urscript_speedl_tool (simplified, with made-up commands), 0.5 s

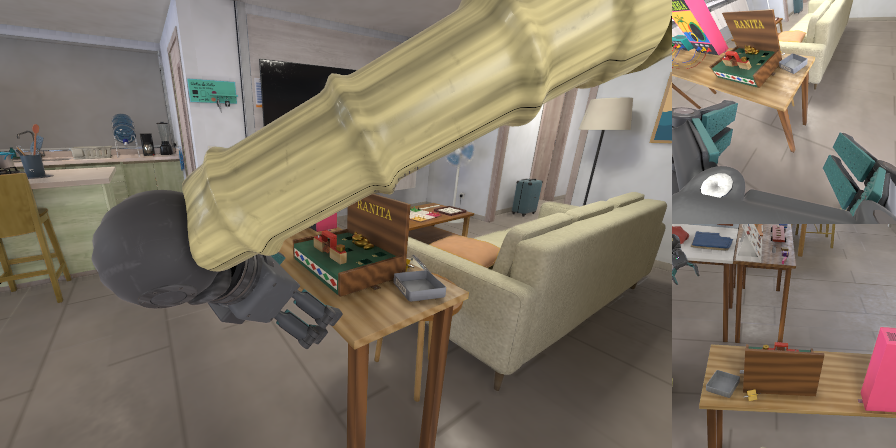R -53 227 381, 33 61 72, 69 37 -63, 112. Base. Camera 432, 0 30 95, 100 0 0

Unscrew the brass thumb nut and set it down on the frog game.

speedl(in_tool([0.000, 0.000, 0.000, 0.00, 0.00, 0.00]), a=5)
rq_move(0)
set_base([0.045, 0.000, -0.025])
